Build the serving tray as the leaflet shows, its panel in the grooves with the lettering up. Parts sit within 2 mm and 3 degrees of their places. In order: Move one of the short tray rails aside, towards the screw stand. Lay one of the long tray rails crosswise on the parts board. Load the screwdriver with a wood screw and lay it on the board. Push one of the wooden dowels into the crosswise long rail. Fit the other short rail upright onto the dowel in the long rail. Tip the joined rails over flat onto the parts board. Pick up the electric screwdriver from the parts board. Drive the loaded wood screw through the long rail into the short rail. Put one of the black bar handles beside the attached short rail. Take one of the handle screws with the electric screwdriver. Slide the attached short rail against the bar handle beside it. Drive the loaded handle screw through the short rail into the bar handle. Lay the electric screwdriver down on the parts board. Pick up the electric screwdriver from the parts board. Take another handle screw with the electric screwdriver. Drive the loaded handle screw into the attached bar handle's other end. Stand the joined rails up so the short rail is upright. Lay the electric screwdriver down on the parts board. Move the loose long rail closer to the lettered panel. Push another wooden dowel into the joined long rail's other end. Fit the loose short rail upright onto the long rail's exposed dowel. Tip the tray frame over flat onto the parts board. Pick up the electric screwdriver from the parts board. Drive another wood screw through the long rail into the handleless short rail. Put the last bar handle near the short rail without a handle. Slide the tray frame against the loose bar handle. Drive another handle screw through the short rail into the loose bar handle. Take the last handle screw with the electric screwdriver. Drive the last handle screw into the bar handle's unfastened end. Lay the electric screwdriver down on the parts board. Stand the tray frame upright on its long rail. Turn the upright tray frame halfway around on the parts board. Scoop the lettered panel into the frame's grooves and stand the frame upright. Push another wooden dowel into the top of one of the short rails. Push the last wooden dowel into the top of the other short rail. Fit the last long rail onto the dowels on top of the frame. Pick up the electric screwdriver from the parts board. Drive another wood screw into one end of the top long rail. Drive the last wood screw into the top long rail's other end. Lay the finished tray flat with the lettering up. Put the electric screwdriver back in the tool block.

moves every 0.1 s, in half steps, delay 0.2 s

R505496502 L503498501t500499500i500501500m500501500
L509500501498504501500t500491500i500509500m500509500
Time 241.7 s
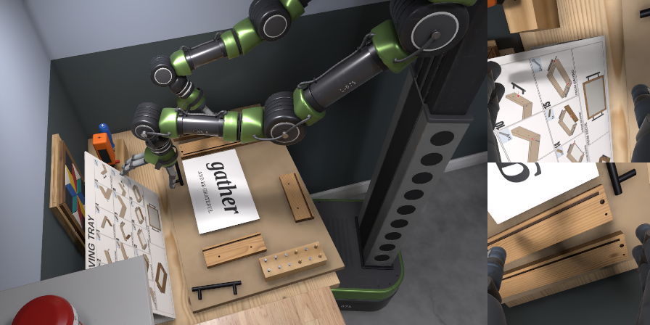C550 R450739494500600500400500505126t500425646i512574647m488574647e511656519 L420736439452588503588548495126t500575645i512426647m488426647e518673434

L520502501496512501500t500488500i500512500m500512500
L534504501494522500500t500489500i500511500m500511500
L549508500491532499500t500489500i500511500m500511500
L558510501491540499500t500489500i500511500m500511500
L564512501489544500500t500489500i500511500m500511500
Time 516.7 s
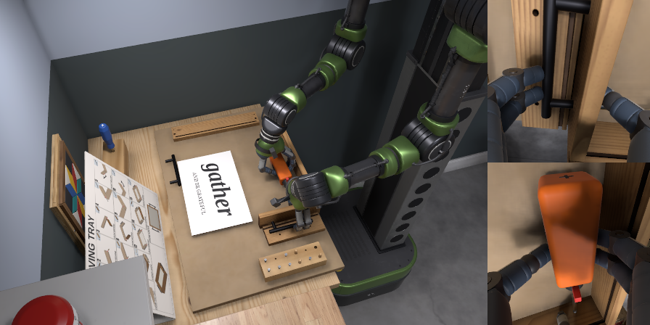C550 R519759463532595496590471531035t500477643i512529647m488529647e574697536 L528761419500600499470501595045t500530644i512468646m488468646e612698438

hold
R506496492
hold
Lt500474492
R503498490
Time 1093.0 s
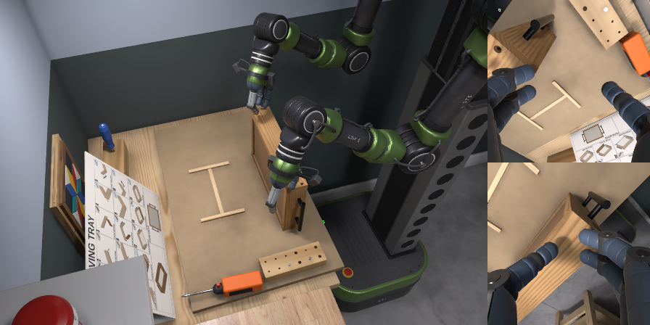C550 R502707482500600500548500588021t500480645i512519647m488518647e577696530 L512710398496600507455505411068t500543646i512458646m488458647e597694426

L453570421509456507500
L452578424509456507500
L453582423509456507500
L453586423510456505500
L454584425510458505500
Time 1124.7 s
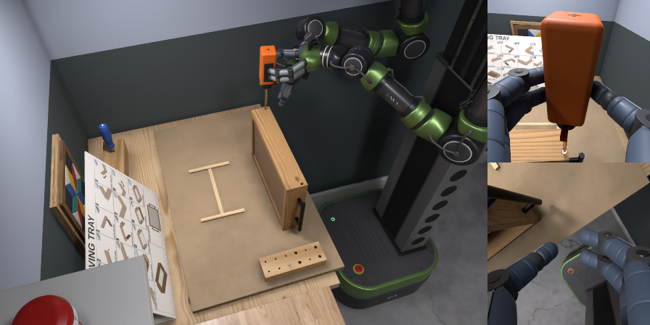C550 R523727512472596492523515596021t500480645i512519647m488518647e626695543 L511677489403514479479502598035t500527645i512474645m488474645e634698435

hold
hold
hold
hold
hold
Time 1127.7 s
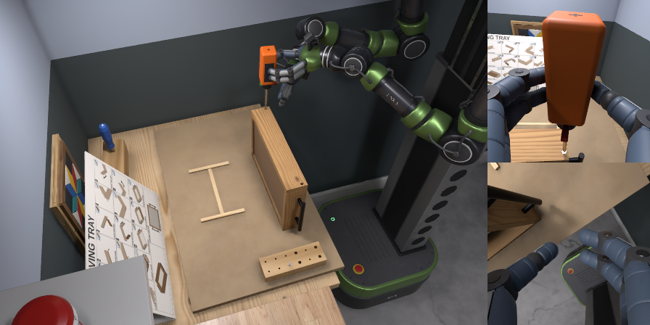C550 R523727512472596492523515596021t500480645i512519647m488518647e626695543 L511678489403514479479502598035t500527645i512475645m488475644e634698435

hold
L500512500
L500496500
L500476500
L500456500
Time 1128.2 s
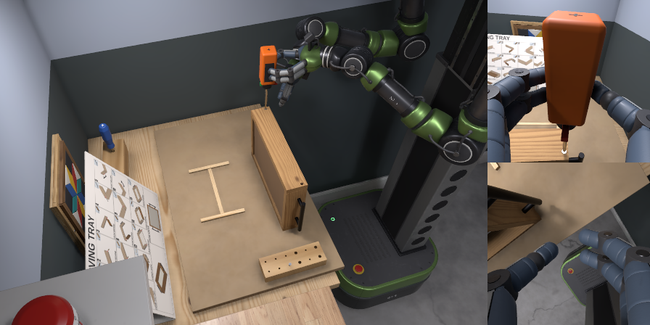C550 R523727512472596492523515596021t500480645i512519647m488518647e626695543 L511678489403515479479503598035t500527645i512475645m488475645e634698435

L502444499
L506444500
L506462500
L506478500
hold
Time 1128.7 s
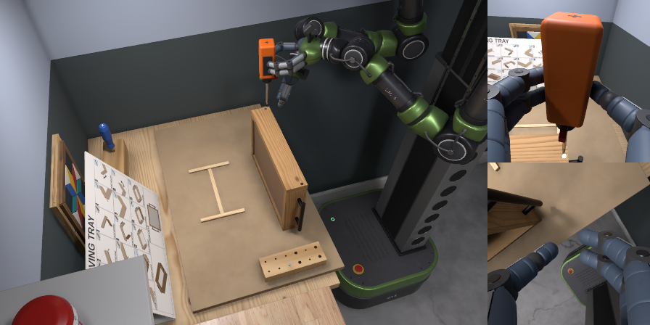C550 R522727512472596492523515596021t500480645i512519647m488518647e626695543 L510669489403516481481503598036t500526644i512474645m488474645e631697437

hold
hold
hold
L499492479498500501500t500464482i500529489m500530489
L495484455
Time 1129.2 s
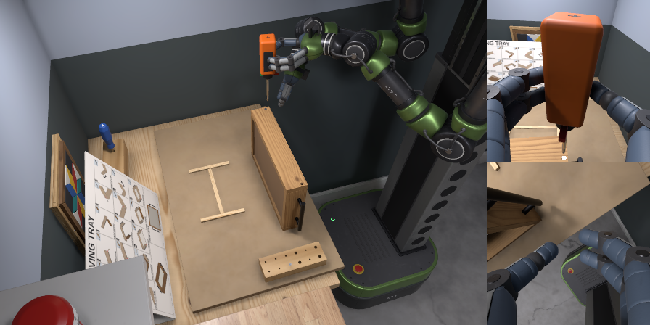C550 R522727512472596492523515596021t500480645i512519647m488518647e626695543 L510668489403516481481503598036t500526644i512474645m488474645e630697437

L487476422496500501500
L483474398496500501500
L480474378494500502500
L479480369494498500500
L481490364
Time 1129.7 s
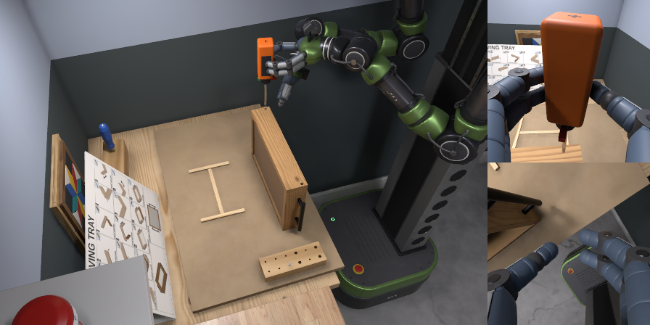C550 R522727512472596492523515596021t500480645i512519647m488518647e626695543 L508665477403516481481505598036t500526644i512474645m488474645e633698435

L484504366
L491524367497498499500
L497540372499496498500
L502558376501496497500
L509568382503494497500
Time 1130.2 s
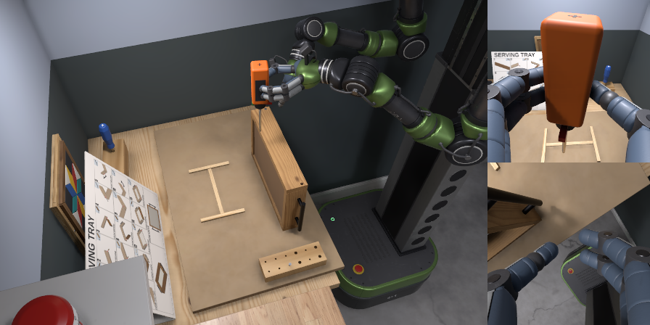C550 R522727512472596492523515596021t500480645i512519647m488518647e626695543 L504666449403516480481508598036t500526644i512474645m488474645e637697434

L517576388504494499500
L525580391502492499500
L529582392502492499500
L534580392502492499500
L538578393503490501500
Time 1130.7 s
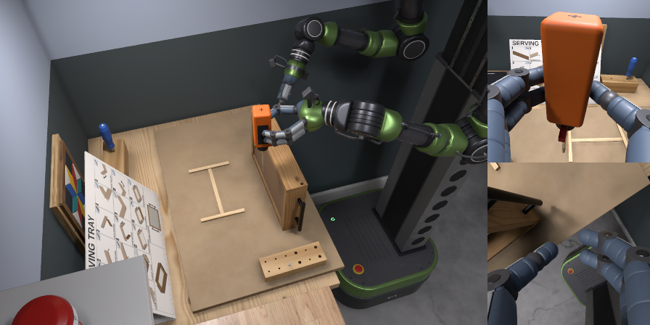C550 R522727512472596492523515596021t500480645i512519647m488518647e626695543 L507682423404518476477507597036t500526644i512474645m488474645e645697437

L540576392503490501500
L545572393503490501500
L546570392501490502500
L548568391501488504500
L546566392501488504500
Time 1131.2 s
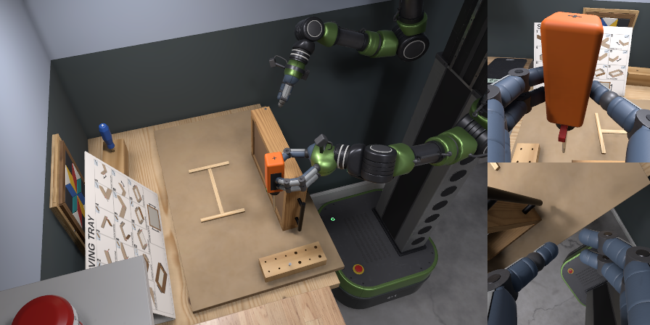C550 R522727512472596492523515596021t500480645i512519647m488518647e626695543 L514697402406518472472505596036t500526644i512474645m488474645e647696442

L542562402501490504500
L536560417501490502500
L525556446
L513550472
L506532492
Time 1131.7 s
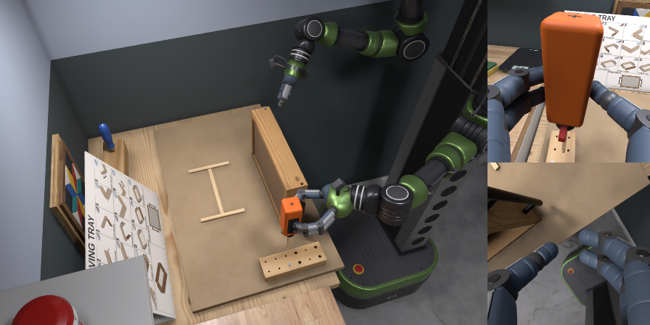C550 R522727512472596492523515596021t500480645i512519647m488518647e626695543 L522711382407516466466503594036t500526644i512474645m488474645e643697443

hold
hold
L503500503
hold
Lt500464483i500530489m500531488
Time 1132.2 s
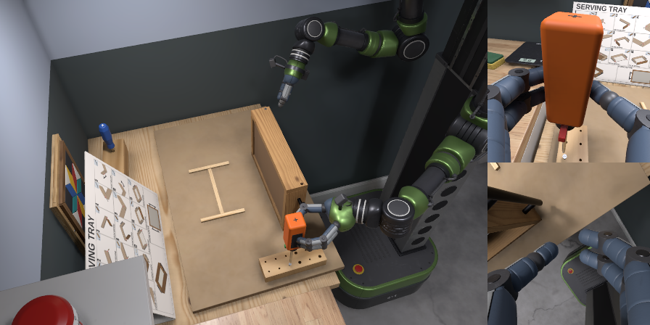C550 R522727512472596492523515596021t500480645i512519647m488518647e626695543 L523716380408516464464503593036t500526644i512474645m488474645e642697443

L503498503
L502500506
L503500508
L502500506
hold
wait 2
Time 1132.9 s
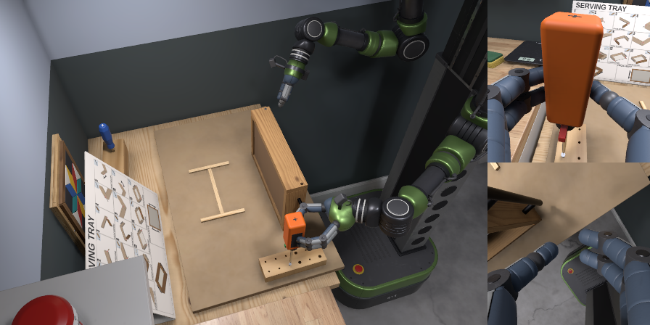C550 R522727512472596492523515596021t500480645i512519647m488518647e626695543 L523717380408516464464503593036t500526644i512474645m488474645e643697443

hold
hold
L501498502
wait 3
L503502501
L503506501
L503510501
L503508501
hold
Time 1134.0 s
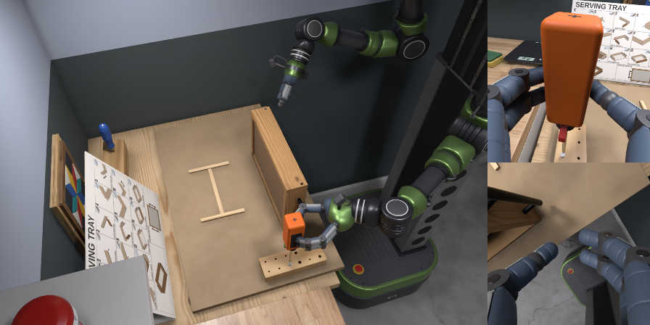C550 R522727512472596492523515596021t500480645i512519647m488518647e626695543 L523718380408516464464503593036t500526644i512474645m488474645e643697443

hold
hold
L503498501
L503500501
L503504501
